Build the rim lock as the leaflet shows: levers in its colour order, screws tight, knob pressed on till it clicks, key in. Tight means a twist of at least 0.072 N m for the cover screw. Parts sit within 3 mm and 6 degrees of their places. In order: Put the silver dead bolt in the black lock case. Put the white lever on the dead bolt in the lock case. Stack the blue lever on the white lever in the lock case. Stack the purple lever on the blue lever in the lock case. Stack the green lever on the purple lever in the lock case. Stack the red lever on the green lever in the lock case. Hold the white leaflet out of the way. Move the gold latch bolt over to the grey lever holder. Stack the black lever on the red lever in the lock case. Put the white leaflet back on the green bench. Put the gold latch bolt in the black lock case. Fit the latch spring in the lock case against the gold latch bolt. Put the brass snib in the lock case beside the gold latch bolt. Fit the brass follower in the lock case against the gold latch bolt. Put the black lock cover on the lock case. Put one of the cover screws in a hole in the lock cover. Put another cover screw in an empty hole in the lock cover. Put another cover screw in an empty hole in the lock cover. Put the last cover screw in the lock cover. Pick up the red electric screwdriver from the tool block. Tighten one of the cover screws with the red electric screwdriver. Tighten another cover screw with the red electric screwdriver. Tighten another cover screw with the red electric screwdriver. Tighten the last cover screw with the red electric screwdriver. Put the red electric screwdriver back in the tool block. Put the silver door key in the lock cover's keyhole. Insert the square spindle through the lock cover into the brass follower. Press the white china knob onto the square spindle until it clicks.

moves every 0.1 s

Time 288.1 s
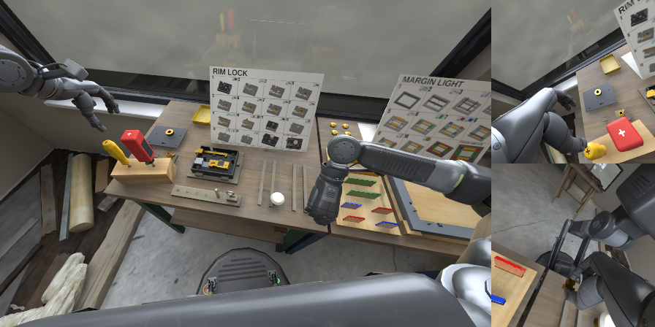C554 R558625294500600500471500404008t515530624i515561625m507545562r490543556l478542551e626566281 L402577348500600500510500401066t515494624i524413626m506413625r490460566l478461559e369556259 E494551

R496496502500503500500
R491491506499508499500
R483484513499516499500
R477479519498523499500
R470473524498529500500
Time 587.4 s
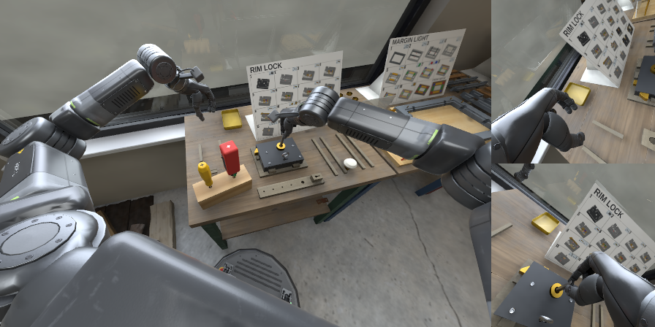C554 R534607364499600504482496598000t516537624i516555626m506545562r490543556l478542551e598554285 L462595380508599488460492409046t515483624i523423625m506423626r490460566l478461559e393562311 E521551

R501501498
R500501498
R500500499
R500500499
R501500499
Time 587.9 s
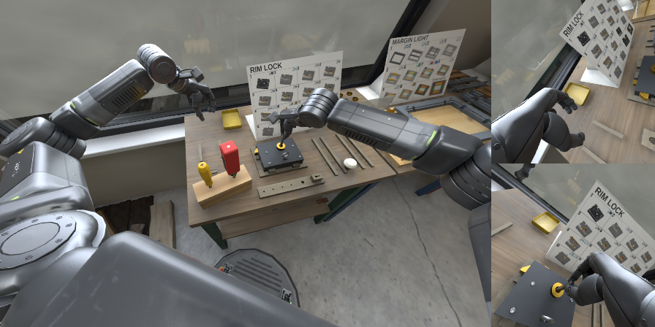C554 R534608364499600504482496598000t516537624i516555626m506545562r490543556l478542551e598555285 L462595380508599488460492409046t515483624i523423625m506423626r490460566l478461559e393562311 E521551

hold
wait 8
R500500498
hold
R501500499
R501500499
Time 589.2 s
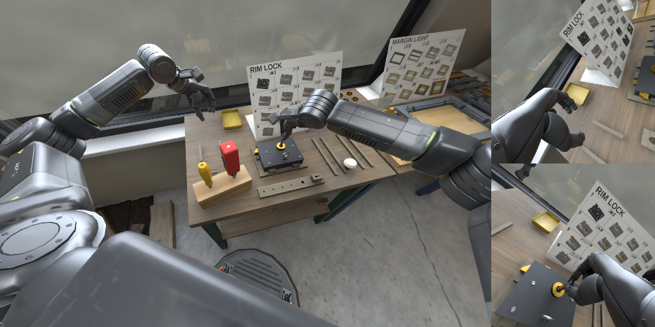C554 R534608364499600504482496598000t516537624i516555626m506545562r490543556l478542551e598555285 L462595380508599488460492409046t515483624i523423625m506423626r490460566l478461559e393562311 E521551

R501501499
hold
R500500499
R500500499
R500501498
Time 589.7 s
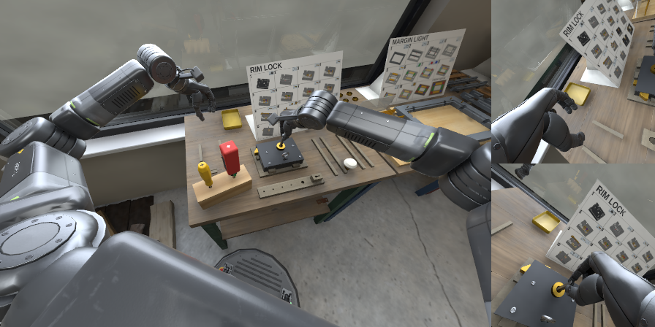C554 R534609364499600504482496598000t516537624i516555626m506545562r490543556l478542551e598556285 L462595380508599488460492409046t515483624i523423625m506423626r490460566l478461559e393562311 E521551

R501502498
R501502499
R501503499
R500504499
R500505498
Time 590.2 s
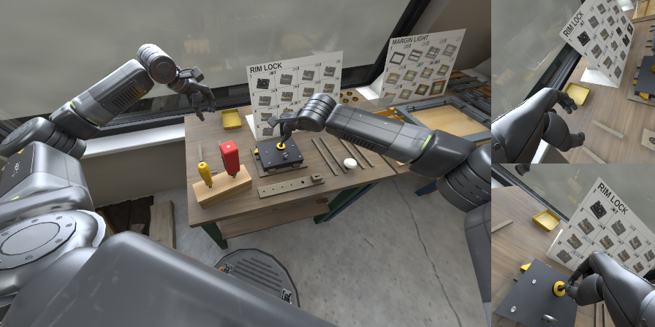C554 R534611364499600504482496598000t516537624i516555626m506545562r490543556l478542551e598557284 L462595380508599488460492409046t515483624i523423625m506423626r490460566l478461559e393562311 E521551

R500504499
R500504499
R500504499
R501504498
R501504499
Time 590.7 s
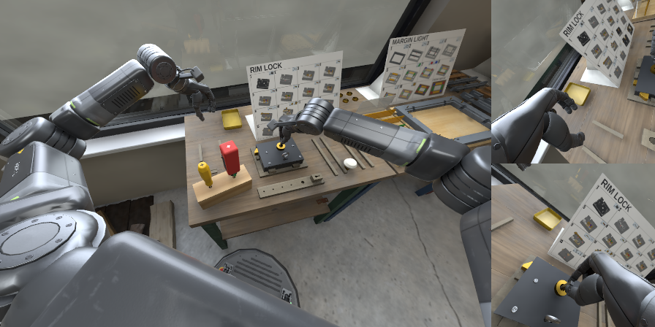C554 R534614364499600504482496598000t516537624i516555626m506545562r490543556l478542551e598559284 L462595380508599488460492409046t515483624i523423625m506423626r490460566l478461559e393562311 E521551

R501504499
R500504499
R500503498
R500502498
R501501499
